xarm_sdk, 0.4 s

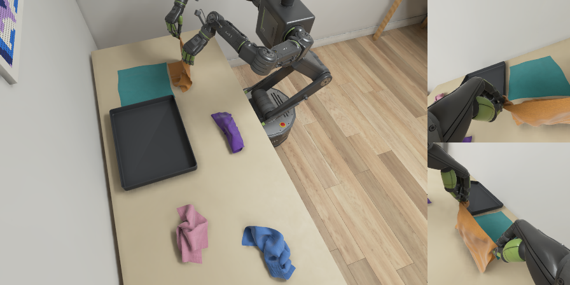R 572 -111 965, 0 25 -97, 87 47 12, 0, tips 13 42 125, 18 51 126, 4 50 125, -12 47 122, -28 49 109. L 571 86 968, 18 -13 -98, -93 -35 -13, 0, tips 14 -48 121, 22 -57 126, 4 -54 123, -12 -52 122, -28 -54 109. Base. Camera 789 1081 1835, -17 -49 -85, -95 33 0
right.set_servo_cartesian([571.8, -111.1, 965.1, 172.7, -12.8, 120.1])
right.set_gripper_position(0)
right.move_thumb(13.1, 41.8, 124.7)
right.move_index(17.7, 51.2, 125.7)
right.move_middle(4.3, 49.8, 125.3)
right.move_ring(-12.4, 46.5, 121.9)
right.move_little(-27.5, 49.3, 109.5)
left.set_servo_cartesian([570.7, 86.0, 967.9, -172.6, -10.4, -70.9])
left.set_gripper_position(0)
left.move_thumb(14.4, -47.5, 120.9)
left.move_index(22.0, -56.8, 125.6)
left.move_middle(3.9, -54.3, 123.5)
left.move_ring(-12.5, -52.3, 121.7)
left.move_little(-28.0, -54.5, 109.3)
base.move(0.0, 0.0, 0.0)

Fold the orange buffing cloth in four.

right.set_servo_cartesian([542.4, -112.2, 936.4, 174.3, -12.7, 120.3])
right.set_gripper_position(2)
right.move_thumb(17.5, 64.1, 115.5)
right.move_index(19.3, 36.7, 119.9)
right.move_middle(4.9, 44.1, 122.4)
right.move_ring(-12.4, 46.5, 122.0)
right.move_little(-27.5, 49.9, 109.4)
left.set_servo_cartesian([541.4, 85.5, 938.9, -174.3, -10.3, -70.6])
left.move_thumb(17.0, -57.5, 116.4)
left.move_index(20.6, -46.5, 121.4)
left.move_middle(4.0, -53.5, 123.2)
left.move_ring(-12.5, -52.5, 121.7)
left.move_little(-27.9, -55.3, 109.3)
base.move(0.0, 0.2, 0.0)
